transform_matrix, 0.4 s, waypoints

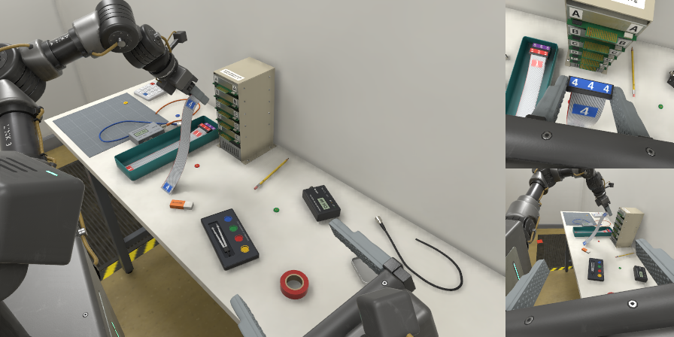R 314 -60 435, 5 98 -20, 94 2 35, 110. L 479 632 249, 58 15 -80, 24 -97 0, 54. Base. Camera 175 -240 748, 36 68 -64, 88 -48 -1
right matrix: -0.348 0.936 0.050 0.314 0.203 0.023 0.979 -0.060 0.915 0.351 -0.198 0.435; gripper: 0.110
left matrix: 0.779 0.242 0.579 0.479 0.193 -0.970 0.145 0.632 0.597 -0.001 -0.802 0.249; gripper: 0.054
base: 0.000 0.000 0.000

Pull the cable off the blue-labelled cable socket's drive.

right matrix: -0.349 0.936 0.051 0.313 0.203 0.022 0.979 -0.061 0.915 0.352 -0.197 0.435
left matrix: 0.789 0.241 0.565 0.413 0.195 -0.971 0.141 0.665 0.582 -0.001 -0.813 0.319; gripper: 0.045
